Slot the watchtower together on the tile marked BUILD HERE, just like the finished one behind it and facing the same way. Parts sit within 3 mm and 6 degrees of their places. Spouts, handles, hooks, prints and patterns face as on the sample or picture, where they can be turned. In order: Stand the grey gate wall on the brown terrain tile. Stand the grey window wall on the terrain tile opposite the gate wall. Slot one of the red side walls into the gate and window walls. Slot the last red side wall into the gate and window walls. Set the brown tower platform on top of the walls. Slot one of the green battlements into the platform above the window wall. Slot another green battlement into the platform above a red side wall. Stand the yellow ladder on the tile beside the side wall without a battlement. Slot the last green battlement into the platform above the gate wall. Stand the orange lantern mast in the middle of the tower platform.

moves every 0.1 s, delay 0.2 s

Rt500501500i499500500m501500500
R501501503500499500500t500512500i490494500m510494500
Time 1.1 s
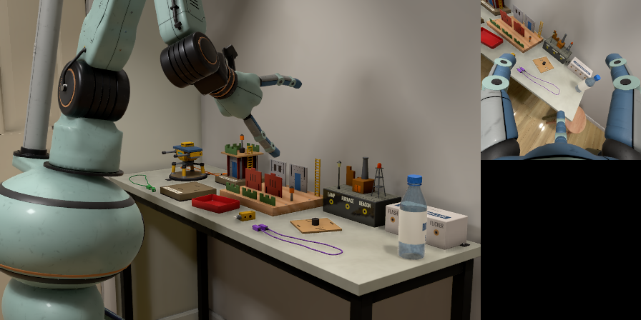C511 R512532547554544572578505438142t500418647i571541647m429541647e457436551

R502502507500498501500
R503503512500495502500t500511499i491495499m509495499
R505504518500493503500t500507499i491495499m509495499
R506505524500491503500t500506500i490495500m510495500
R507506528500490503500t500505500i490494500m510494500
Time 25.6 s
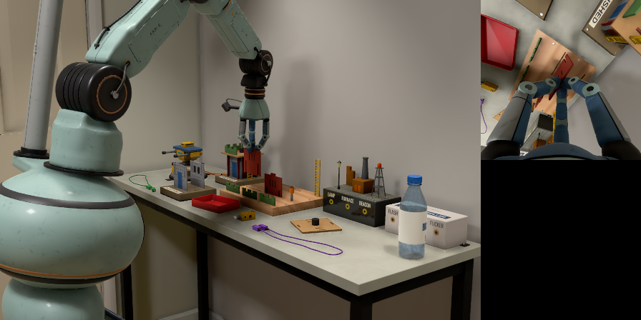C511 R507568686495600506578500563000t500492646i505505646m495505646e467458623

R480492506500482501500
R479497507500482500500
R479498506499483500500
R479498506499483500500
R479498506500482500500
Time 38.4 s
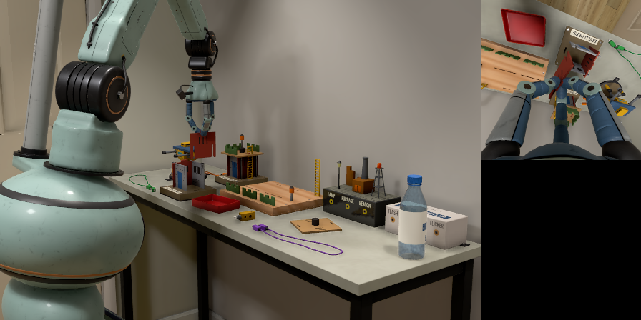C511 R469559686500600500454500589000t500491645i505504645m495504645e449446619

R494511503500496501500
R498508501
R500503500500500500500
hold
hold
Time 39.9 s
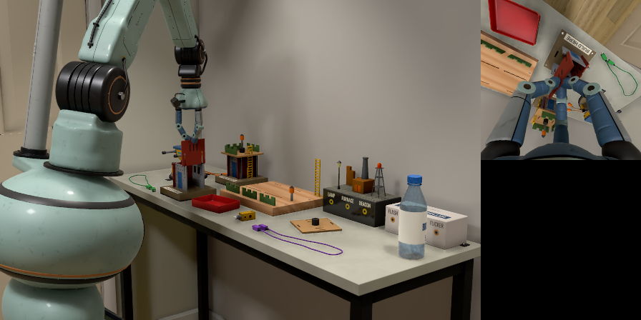C511 R464566687500600500443501582000t500491645i505504645m495504645e449448623

R500517500
R500522500
R500525500
R500525500
R500523500
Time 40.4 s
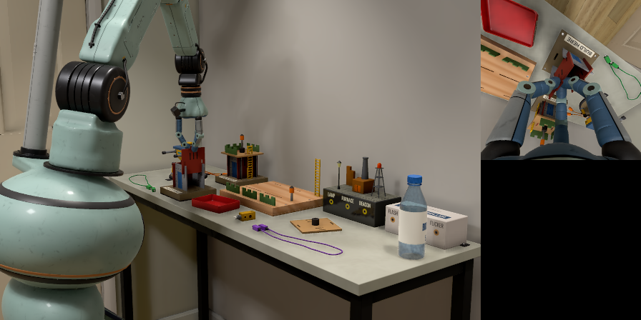C511 R464574687500600499443501582000t500491645i505504645m495504645e450453628

R500521500
R500516500
R500511500
hold
hold
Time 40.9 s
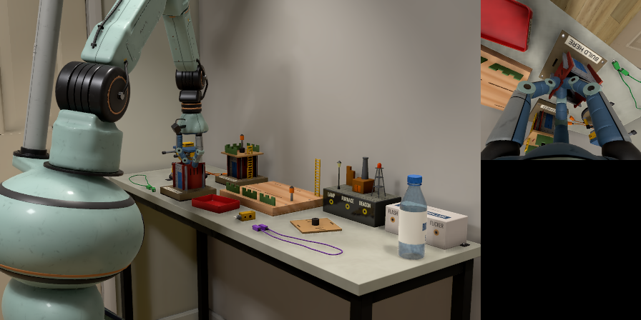C511 R464584687500600500443501582000t500491645i505504645m495504645e452457632

R500503500t500516491i480488485m520488485
R500501500t500499500i499500500m501500500
Rt500498500i502501500m498501500
Rt500496500i503502500m497502500
Rt500493500i506503500m493503500
Rt500492500i507503500m492503500
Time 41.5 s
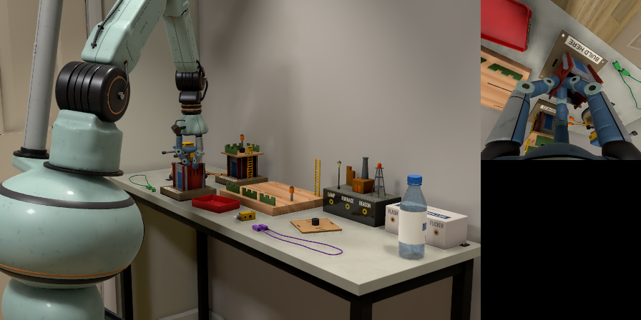C511 R464584687500600500443501582005t500488646i507506646m493506646e452457632

Rt500496501i507502501
R500498500
R500493500
R501486499
R504475495500502500500
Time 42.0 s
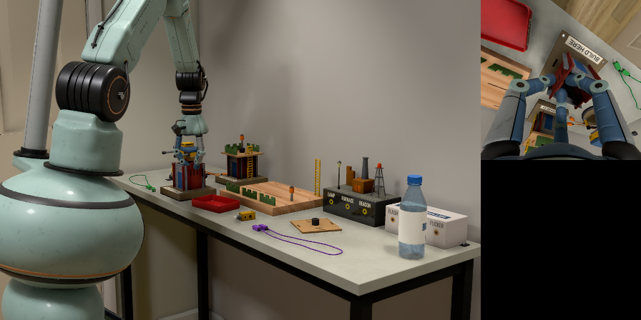C511 R464583687500600500443501582019t500482647i515509646m485509646e451456631

R510468490500506500500t500494500i505503500m494503501
R522478479500511500500t500493500i506503500
R533494469500516500500i505503500
R536505465500518501500
R537509465500518500500
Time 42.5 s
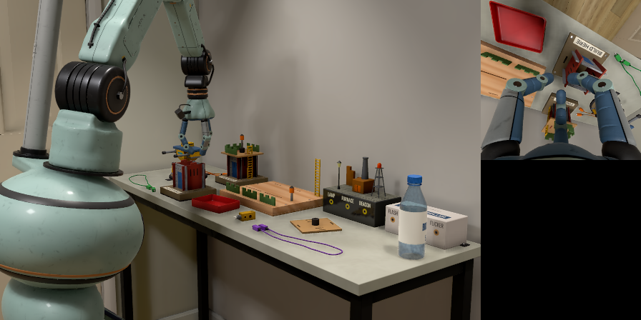C511 R473573678500600500456500590030t500476647i520511646m480512647e453449621

R537509465499518500500
R536510464499518500500
R536511464500518500500
R537510464500519499500
R537510464499519499500
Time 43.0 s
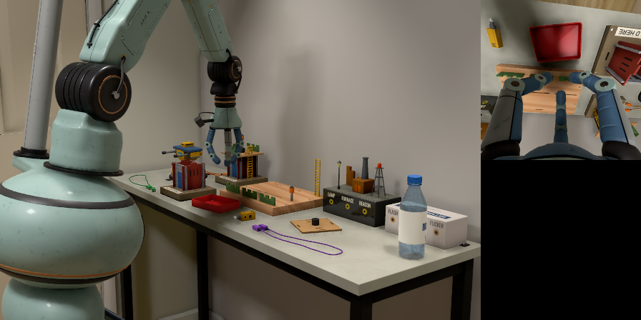C511 R493578659499600500490500599032t500476647i521512647m479512647e462448614

R537510464499518500500
R536510465500518500500
R536510465500518499500
R536510464499518499500
R536510463499518500500
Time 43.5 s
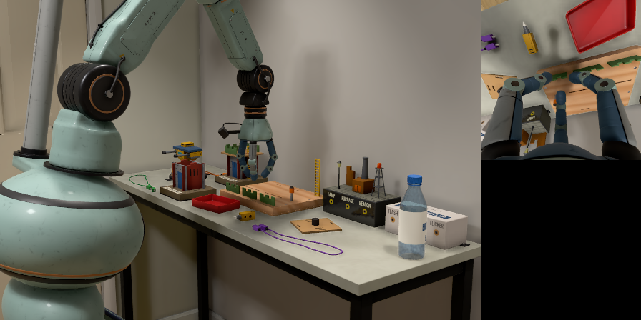C511 R512583639499600500525500597032t500476647i521512647m479512647e472451607

R536510464500518500500
R536511464500518500500
R537510464500519499500
R536510465499518499500
R533511467499516500500
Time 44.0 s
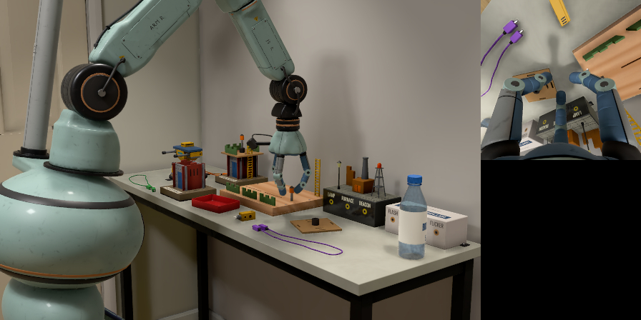C511 R532589620499600501557500582032t500476647i521512647m479512647e484457600

R529512471500515500500
R518513482500510499500
R508513492
R501508499
hold
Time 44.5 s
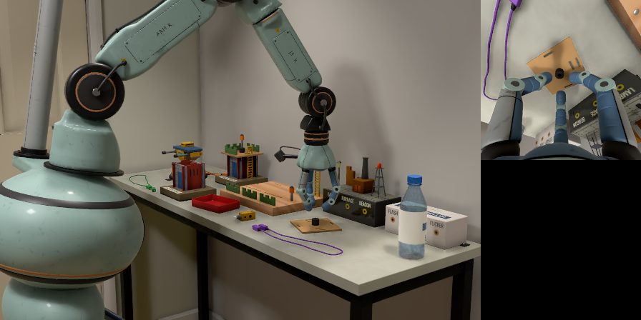C511 R544595607499600500573500569032t500476647i521512647m479512647e492465595

R499500500500500500500
R500500500
hold
R500503500
R499507500
R499512500
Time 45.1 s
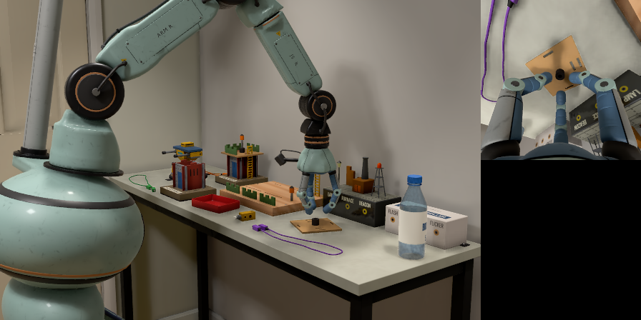C511 R544596607499600500573500569032t500476647i521512647m479512647e493465596

R500514500t500506500i495497500m506496500
R500513500t500512500i490494500m510494500
R500511500t500508500i494497500m506496499
R500506500t500505498i494496497m507496497
Rt500508496i489494494m512493494
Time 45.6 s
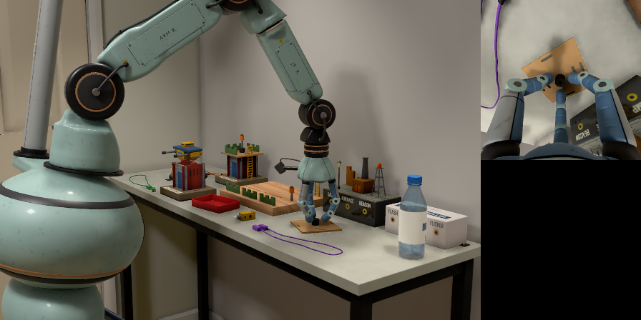C511 R543603607499600500573501569019t500483647i515509647m485509647e496469596

Rt500512494i485491491m516491491
hold
Ri487492493m514492492
hold
hold
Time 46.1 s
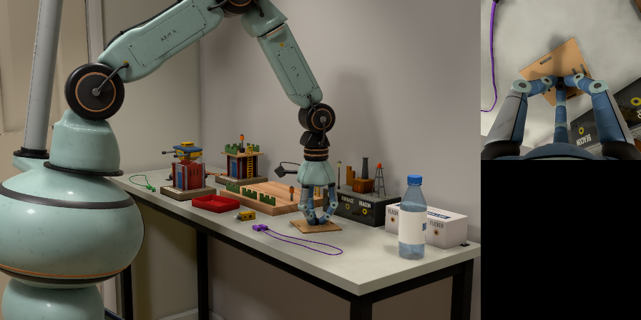C511 R544604607499600500573500569012t500486646i512507645m488507646e496470596

R500494500m513491492
R500486500
R499476501
R497467504
R488465513500498500500
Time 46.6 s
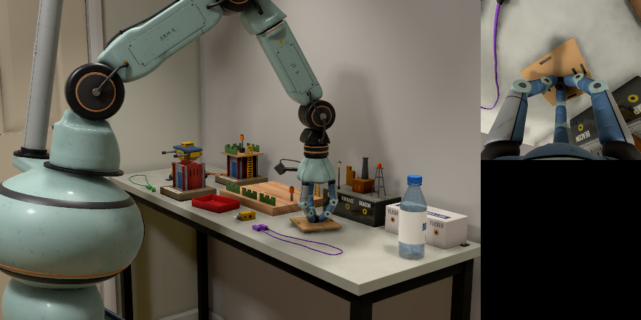C511 R543600607499600500573500569012t500485646i512507646m488507646e493466596

R479467522500497500500
R470478530500497500500
R466488535500496501500
R465494537500495501500
R464494537500496500500
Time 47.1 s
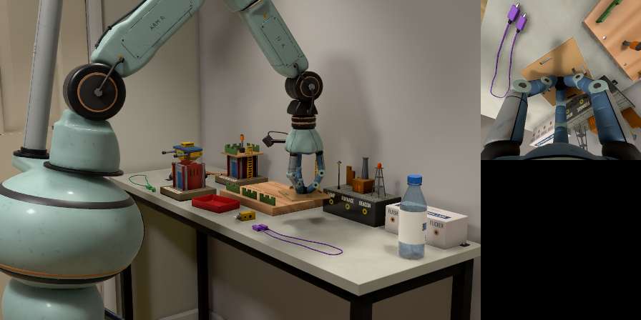C511 R533584618500600500570500572012t500485646i512507646m488507646e481454600

R463493537500496500500
R463494537500495501500
R464494537500496501500
R464494537500496501500
R464494537501496500500
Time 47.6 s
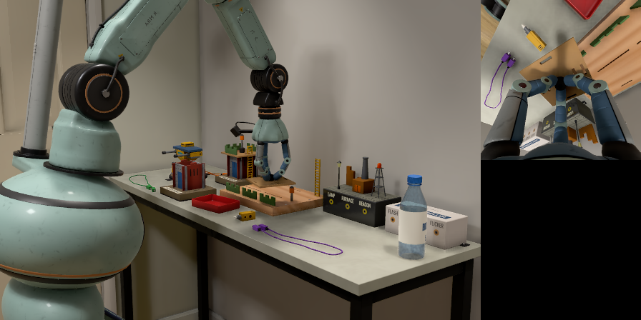C511 R514581638500600499563501577012t500485646i512507646m488507646e470450607

R464493537501495500500
R463493537500495501500
R463494537500496501500
R464494536501496501500
R463493537501496501500m513490492
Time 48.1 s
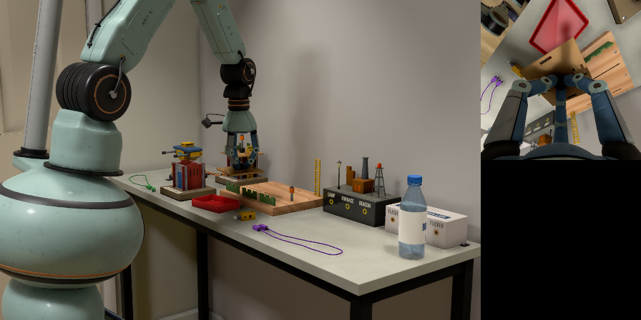C511 R494578658500600499557501582012t500485646i512507646m488507646e461449615

R463494537500496500500
R464494537500495500500
R464494536501495501500
R464494536501496501500
R467495533500496500500
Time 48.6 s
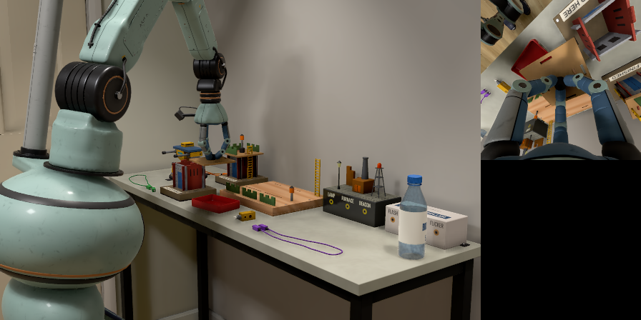C511 R475574679501600499550501587012t500485646i512507645m488506646e453450623

R471499529500496500500
R481505518
R492509507
R499506502
hold
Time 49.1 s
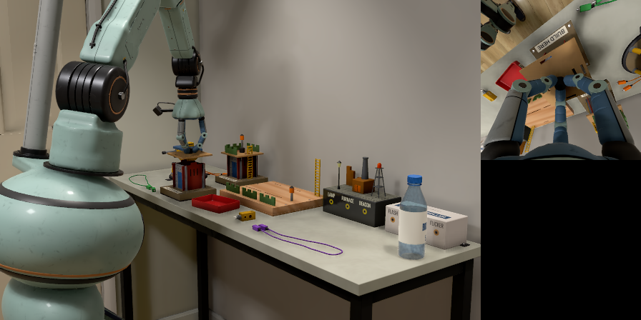C511 R461574693501600499545501589012t500485646i512507645m488506646e448454631

hold
R500500500
hold
R500501500500498500500
R500502500499497500500
R500503500
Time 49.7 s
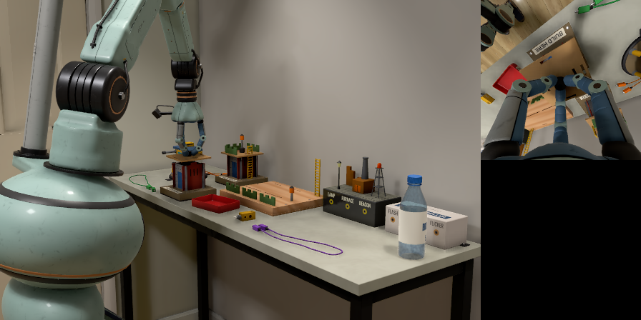C511 R461576693500600499545501590012t500485646i512507645m488506646e448455631

R500504501
R500504500
R500504500
R500505500
R500506500
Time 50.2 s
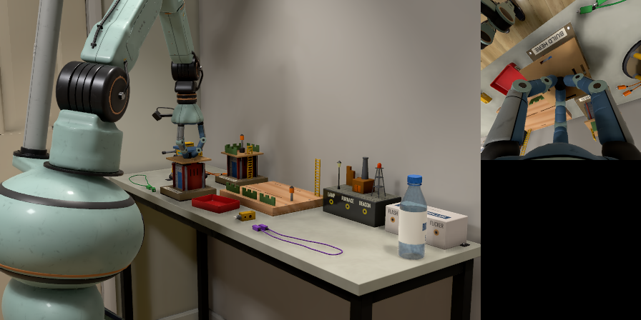C511 R461577693500600498542501591012t500485646i512507645m488506646e449456632

R500507499t500512494i489492494
R500507499
R500505500
R500505500
hold
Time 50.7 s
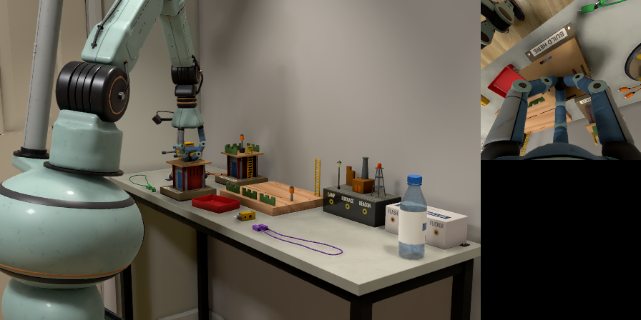C511 R461580693500600498542501591012t500486646i512506646m488506646e449457633

hold
R500503500t500506497i494496497m506495497
R500501500t500499500i499500500m501500500
Rt500498500i502501500m498501500
Rt500496500i504502500m497502500
Rt500493500i507504500m492505500
Rt500491500i507504500m491506500
Rt500491501i505504501m491506501
R500500500t500493501i504503501m492505501
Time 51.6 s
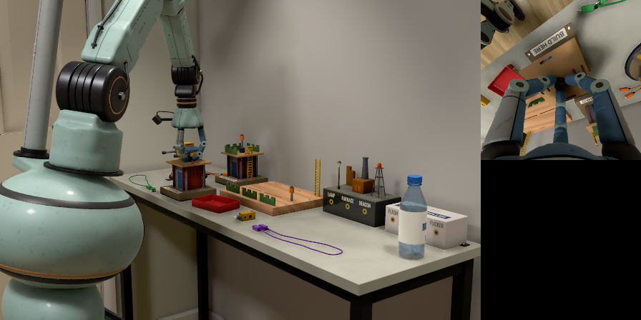C511 R461580693500600498542501591022t500480645i517509646m484509646e449457633

R500494500t500495501i503503501
R501487500t500501500i498499500m501499500
R505475497501502501500t500508498i491495497m510494497
R510469494502505503500t500509497i490494496m512493496
R520481490505508505500t500503501i497498501m503498501
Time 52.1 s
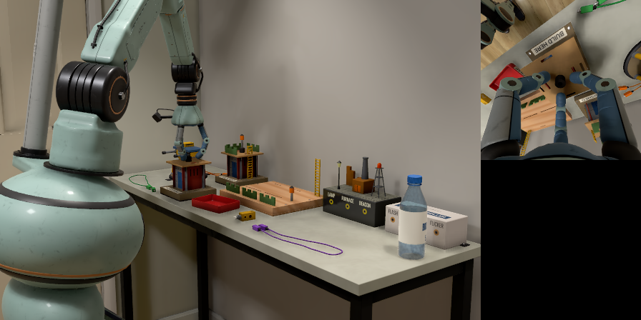C511 R461576693500600498543501590036t500473646i520512646m477513646e449454630

R528499486507511507500t500501502i500500502m500500502
R532511483507513509500t500500502m499500503
R533515483508514509500t500504501i500500501m502499501
R533516483508514509500t500504498i496497498m504498498
R532516483508513509500t500503500i500500501m502499500
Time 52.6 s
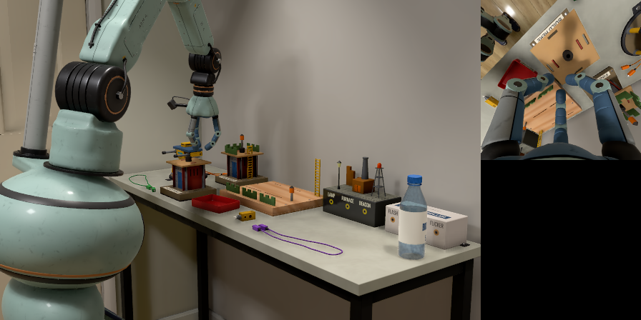C511 R473572686489599511560498580022t500480647i515509646m483509647e457451621

R533516482508514509500t500501500
R531517483508513508500i502501501
R527523485507511507500
R521527488505509506500
R512524493503506503500
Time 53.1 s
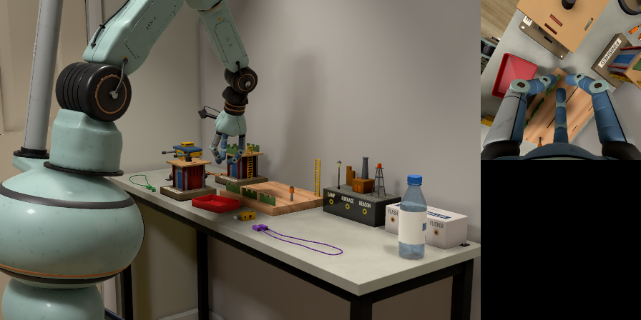C511 R490581678478593530578499563018t500483646i515508647m485508647e471456618

R504517498
R500508500
R499503500500500500500
hold
hold
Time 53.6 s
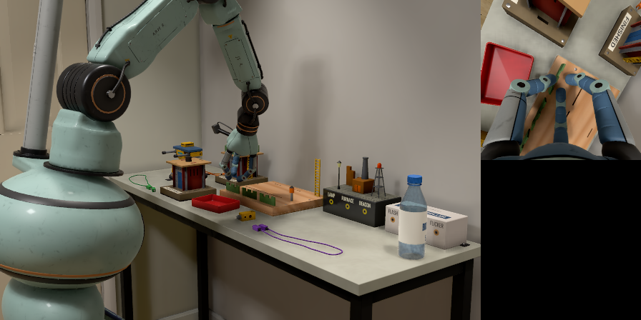C511 R494590676476591535582500557018t500483647i515508647m485508647e476462619

R500503501
R501507501
R501511501
R500514500t500505500i496498500m505497500
R499513499
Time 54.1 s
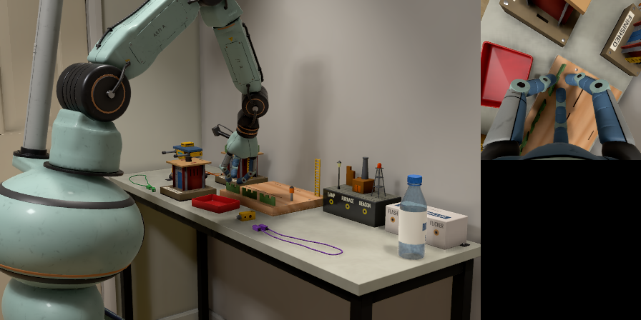C511 R494593676476591535582500557018t500483647i515508647m485508647e477464620

R499510499t500505500i495498500
R499506499t500505500i495497500m505497500
Rt500505500i495497500m505497500
Rt500500499i495497500m500500499
Rt500512493i485491490m515491490
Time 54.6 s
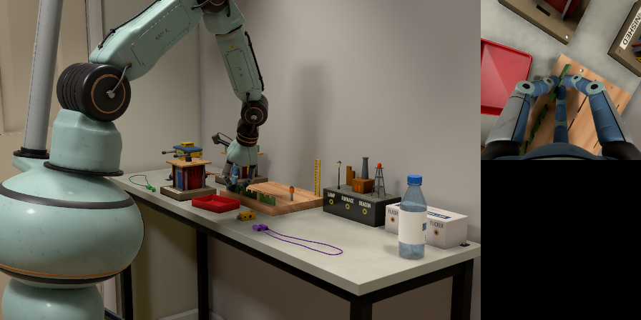C511 R494597676476591535582500557006t500489647i510506647m491506648e478466622

R500501500t500523484i473483476m528483475
Rt500532477i467479464m535478464
Rm534480465
Rt500530479m533480466
R500499500i468480466
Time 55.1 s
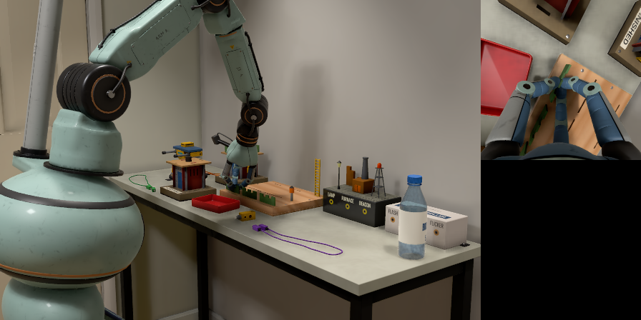C511 R494598676476591535582500557000t500491645i505504645m495504645e478466622

R500494500
R500488500
R499477502
R496467504
R489462510
